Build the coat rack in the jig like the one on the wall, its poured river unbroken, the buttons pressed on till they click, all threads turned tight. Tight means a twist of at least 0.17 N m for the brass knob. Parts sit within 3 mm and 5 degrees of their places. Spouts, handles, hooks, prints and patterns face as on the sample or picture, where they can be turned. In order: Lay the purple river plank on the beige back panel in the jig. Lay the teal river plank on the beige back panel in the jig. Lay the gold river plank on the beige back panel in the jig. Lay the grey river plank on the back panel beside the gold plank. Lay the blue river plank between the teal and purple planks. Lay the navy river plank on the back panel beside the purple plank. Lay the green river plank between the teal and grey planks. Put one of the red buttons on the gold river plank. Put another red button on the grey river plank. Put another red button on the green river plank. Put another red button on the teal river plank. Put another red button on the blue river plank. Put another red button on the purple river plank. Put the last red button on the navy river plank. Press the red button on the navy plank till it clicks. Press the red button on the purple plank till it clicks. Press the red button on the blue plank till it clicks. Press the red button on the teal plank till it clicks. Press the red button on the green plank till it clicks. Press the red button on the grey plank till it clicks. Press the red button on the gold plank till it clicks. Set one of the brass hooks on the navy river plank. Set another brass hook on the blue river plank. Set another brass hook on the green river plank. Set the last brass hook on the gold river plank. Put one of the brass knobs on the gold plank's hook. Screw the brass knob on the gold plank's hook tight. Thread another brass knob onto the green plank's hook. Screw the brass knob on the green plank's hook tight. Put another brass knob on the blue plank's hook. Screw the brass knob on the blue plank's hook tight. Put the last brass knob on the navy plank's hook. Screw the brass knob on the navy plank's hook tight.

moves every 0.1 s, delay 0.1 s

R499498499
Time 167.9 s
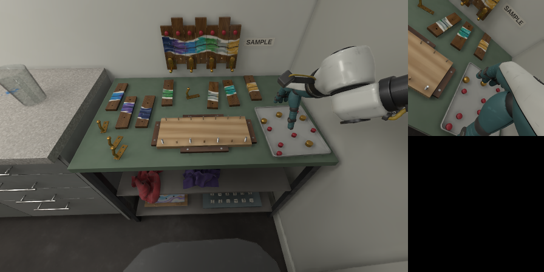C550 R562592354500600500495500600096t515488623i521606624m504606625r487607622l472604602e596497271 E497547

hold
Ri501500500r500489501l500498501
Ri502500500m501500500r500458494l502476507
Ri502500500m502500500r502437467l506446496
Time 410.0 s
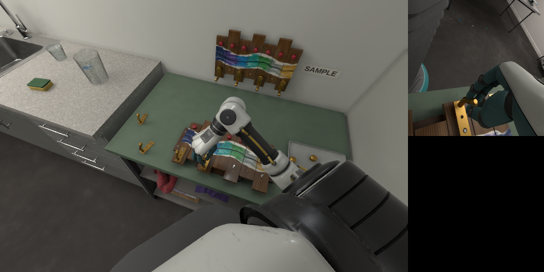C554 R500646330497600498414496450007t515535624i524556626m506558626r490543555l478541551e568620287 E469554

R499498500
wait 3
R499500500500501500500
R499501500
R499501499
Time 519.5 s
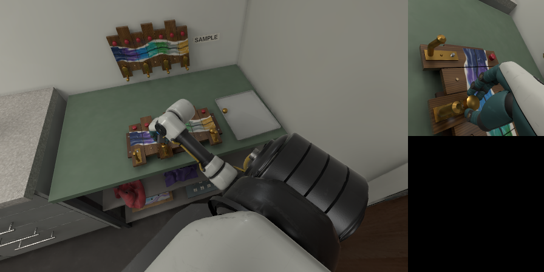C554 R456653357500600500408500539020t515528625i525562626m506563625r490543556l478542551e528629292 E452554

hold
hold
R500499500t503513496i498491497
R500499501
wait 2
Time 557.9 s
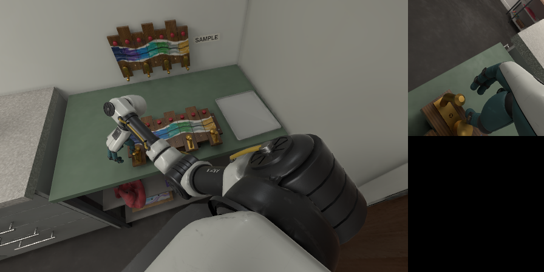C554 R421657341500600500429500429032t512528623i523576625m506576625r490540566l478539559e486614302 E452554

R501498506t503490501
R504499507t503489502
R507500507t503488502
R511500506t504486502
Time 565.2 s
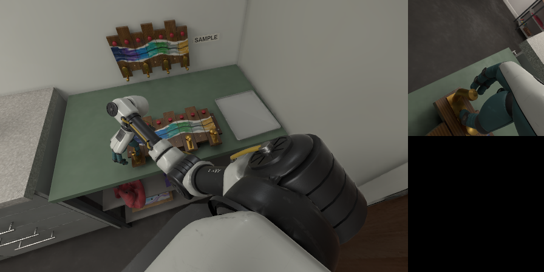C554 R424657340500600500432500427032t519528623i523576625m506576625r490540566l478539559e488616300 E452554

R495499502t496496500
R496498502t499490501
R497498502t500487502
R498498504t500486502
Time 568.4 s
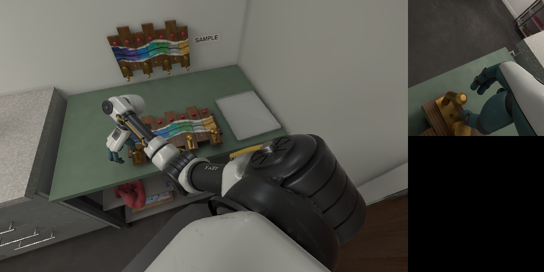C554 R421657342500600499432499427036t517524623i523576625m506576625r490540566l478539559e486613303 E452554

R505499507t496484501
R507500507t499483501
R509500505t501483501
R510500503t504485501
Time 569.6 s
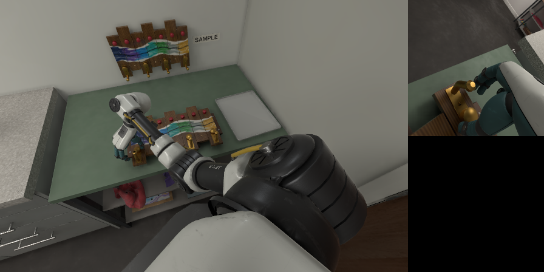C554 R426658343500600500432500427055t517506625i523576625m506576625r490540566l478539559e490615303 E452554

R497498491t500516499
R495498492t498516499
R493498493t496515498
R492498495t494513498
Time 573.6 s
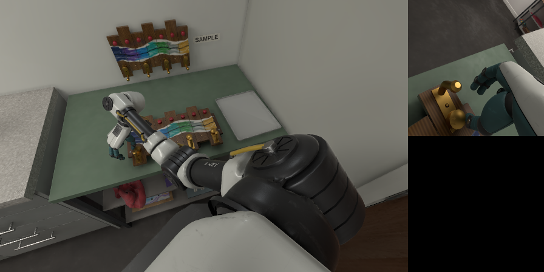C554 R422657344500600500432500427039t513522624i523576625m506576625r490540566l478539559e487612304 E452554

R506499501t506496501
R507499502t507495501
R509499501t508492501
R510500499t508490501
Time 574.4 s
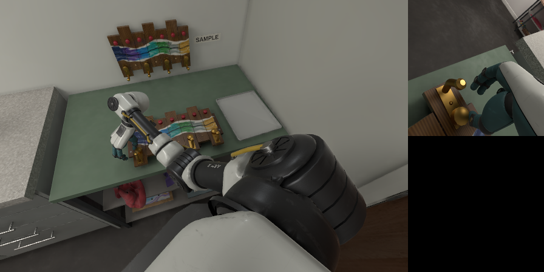C554 R425657344499600500433499426034t507526623i523576625m506576625r490540566l478539559e489614304 E452554

Rt517483501
Rt515484501
Rt516483500
hold
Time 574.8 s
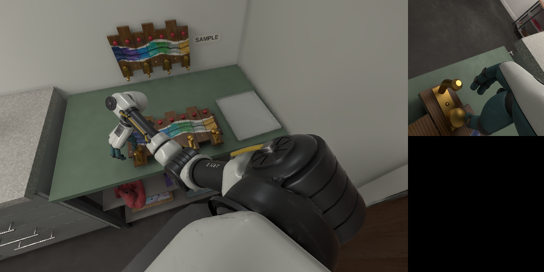C554 R423657344498600500433498426040t513521624i523576625m506576625r490540566l478539559e488613304 E452554

R504500500t516483500
R497500501501502497500t516483500
R493498502501503496500
R496491501t513485500
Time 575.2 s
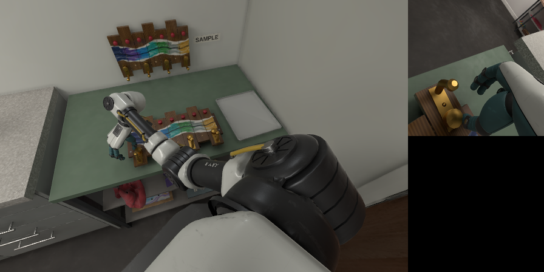C554 R421657344499600500432500426044t519516624i523576625m506576625r490540566l478539559e487612304 E452554

R507486502t509488499
R524488506t507491499
R533496509t498502500
R523504507t489511501
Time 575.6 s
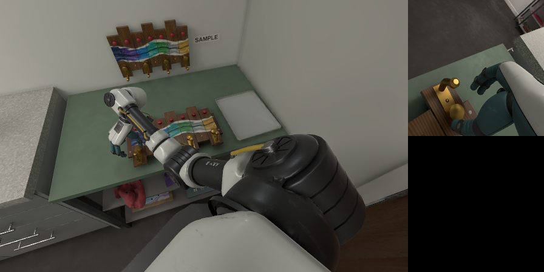C554 R426654347501600501431501427056t528504624i523576625m506576625r490540566l478539559e487612305 E452554

R509509504499500500500t489512500
R501509502498500502500t492509500
R500506502497500503500
hold
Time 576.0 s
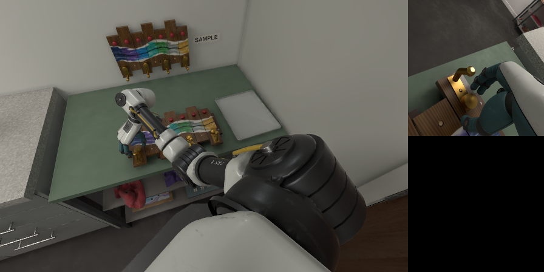C554 R430657349499600499431498427044t516516625i523576625m506576625r490540566l478539559e492614307 E452554

hold
hold
hold
hold
hold
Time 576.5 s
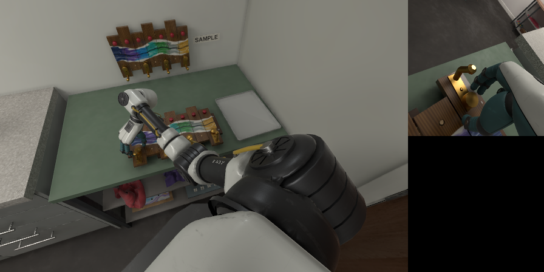C554 R430658349498600497431497427043t515517625i523576625m506576625r490540566l478539559e493614308 E452554

hold
R498498498
hold
hold
hold
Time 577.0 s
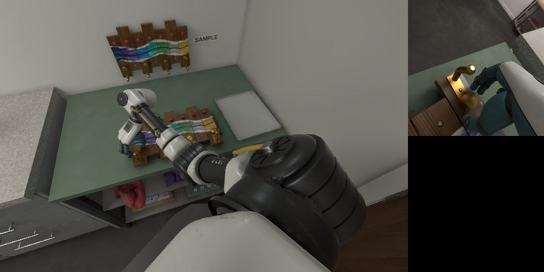C554 R429658349498600497431497427043t515517625i523576625m506576625r490540566l478539559e493614308 E452554

R502498497500500501500t500508500i500492500m500492500
R504498496500499501500t500512500i500488500m500488500
Rt500512500i500488500m500488500
Rt500506500i500495500m500496500
Rt501510497i499495498m500497498r500500499l501500499
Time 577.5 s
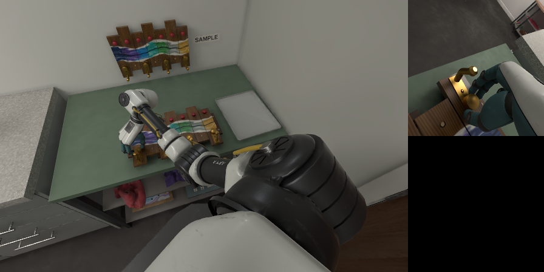C554 R430658348497600497432496427022t515528625i524566626m506565626r490540566l478539559e494614308 E452554

Rt503526489i498487495m499489494r500500497l501500498
Rt505539480i497480492m499482491l501500497
Rt505540479i497479491m499482491r500500497
Rt505540480i497477491m500480491r500500497l500500498
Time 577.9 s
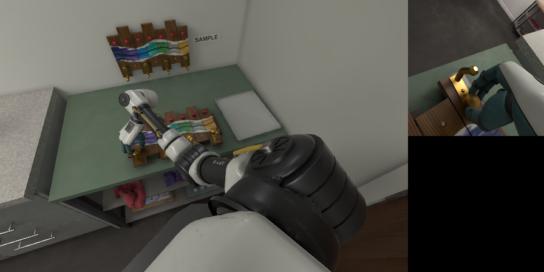C554 R430658348498600497432496427018t515531623i523565625m505563624r490540564l479539557e494614308 E452554

R499497498500504501500t505539480i497476491r500500497l500500498
R500498498500512501500r500500497l500500498
R501498498500518500500i497477491r500500497l500501498
R500498498500520500500t505538481i498478492m497481491l500501498
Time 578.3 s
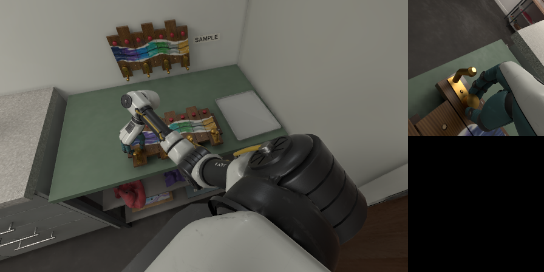C554 R430658348497600498422496437018t513531624i523564625m508564625r491540560l479540554e497617305 E452554

R500498499500520500500t507537482i498480492r500501498l500501498
R500498499500520500500t509535484i497482493m497481491l500501498
R499498499500520500500t510532486i495484494m498482492r499501498
R499498499500520500500t511531487i496485494m499483492r499501499l500501499
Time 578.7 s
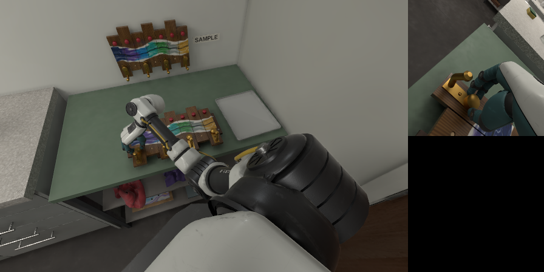C554 R430658348497600498407496462017t511531623i525563625m506564625r490541557l478541552e502622300 E452554

R499498499501521501500t511530487m499485492
R500498499501521500500t511530488m499485493r500502499
R500498499500520500500t511529488
R499498499500520500500t512530487
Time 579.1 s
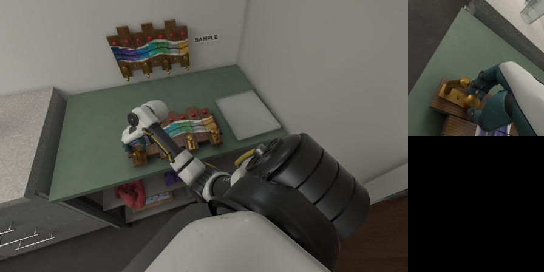C554 R430658348496600499401496490017t511531623i525563625m505563625r490542556l478542551e504625293 E452554

R499498499501516500500
R499498500501508500500t512531486
R500498500t513532486i496484494m501485493
R500498500500501500500
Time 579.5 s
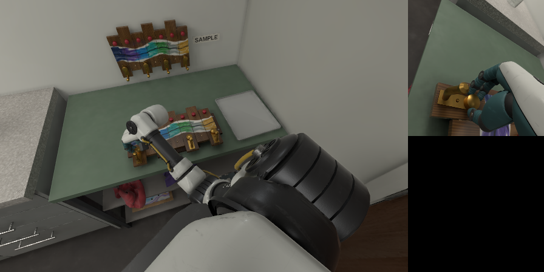C554 R430658348496600500400496504017t511531623i526562625m505563625r490543556l478542551e504627289 E452554

hold
R500498499500502500500
R500498499500509500500t514532486i495483493
R500498499500515500500
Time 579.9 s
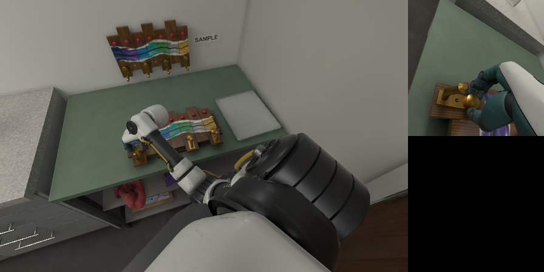C554 R430658348496600500401496509017t511531624i526563625m507563625r490543556l478542551e504627288 E452554

R500498499500512500500
hold
hold
Rt515533485m498484492
hold
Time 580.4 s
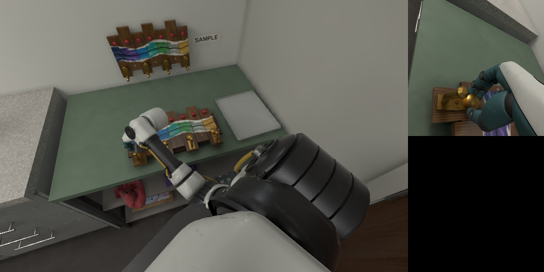C554 R431658348496600500402496519017t512531624i525563625m506563625r490543556l478542551e504627285 E452554

R500498499501505500500
R499498499501513500500
R500498499500514500500t515534484i496481493
R500498500500509500500
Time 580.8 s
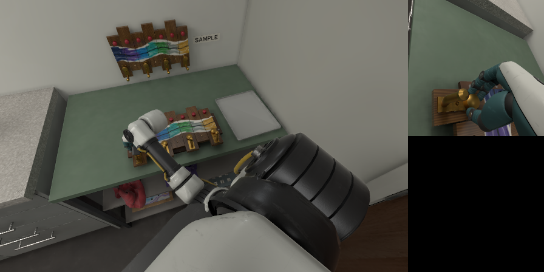C554 R430658348496600501404496529017t512531624i524563625m505563624r490543556l478542551e503628283 E452554

R500498500
hold
hold
R499498499500494498500t509518494i497490497m501492497
R499498499499488496500t499500500i500499500m500501500
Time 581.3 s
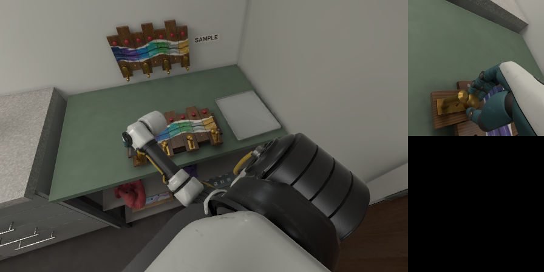C554 R431658348496600501406496533017t513531624i525564625m505562624r490543556l478542551e503628281 E452554

R499497499499486497500t500498500i500502500m500502500
R500496499500488498500t499497500i500504500m499504500
R500490499500493499500t500490499i500510499m500511500r500499502l500499501
R500483499500498500500t502477499i500522499m500523500r500497503l500499503
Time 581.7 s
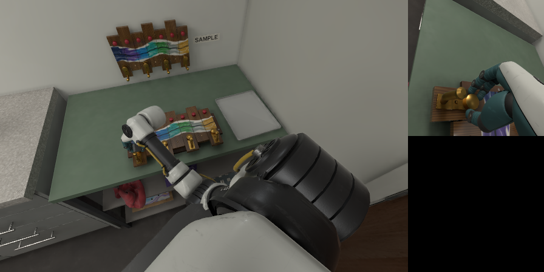C554 R431657348500600500401500515023t513528624i525567626m505565624r490543556l478542551e502626286 E452554

R501473500500502500500t502478500i500521500m501521501r500498506l500499503
R502466502500504500500i499513500r500499504l501499506
R502460504500506500500t501495500m501505500r500500503
R504457506500507500500r500500502l501499504
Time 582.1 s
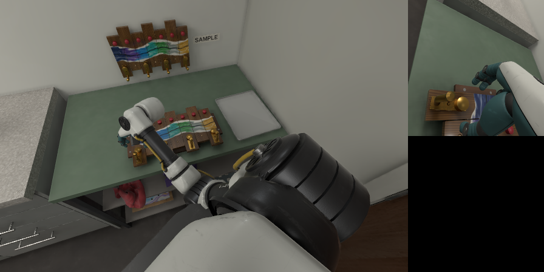C554 R431645349500600500401500517069t515504624i524589625m505588625r490540562l478540556e499625290 E452554

R504456507500508500500m501501500r500500502
R504455507500508500500r500500502
R504459506500507500500r500500502l500500501
R503464505500506500500t500500501r500500502
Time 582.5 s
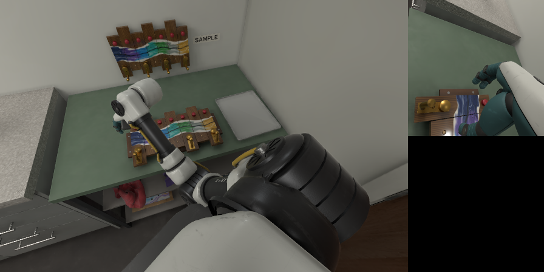C554 R433628353499600500404499528070t515504624i524589625m506590625r490540564l479539559e495621295 E452554

R502474503500504499500
R502480502500503499500
R501489500
hold
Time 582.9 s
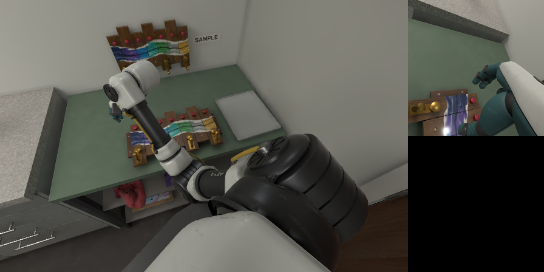C554 R434618354500600500406500533070t515504625i524589625m506590625r490540566l479539560e492619298 E452554

hold
hold
hold
hold
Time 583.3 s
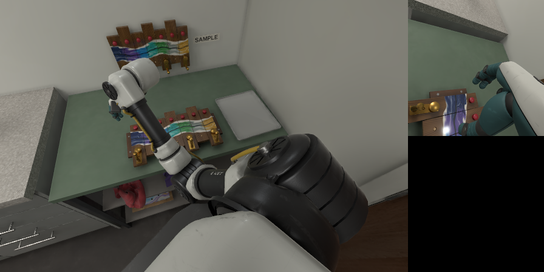C554 R434618354500600500406500533070t515504625i524589625m506590625r490540566l479539560e492618298 E452554

R500498499
hold
hold
hold
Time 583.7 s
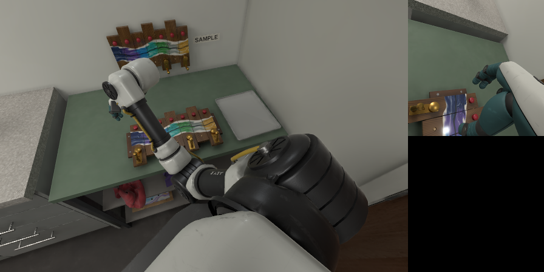C554 R434618354500600500406500533070t515504625i524589625m506590625r490540566l479539560e492618298 E452554

done
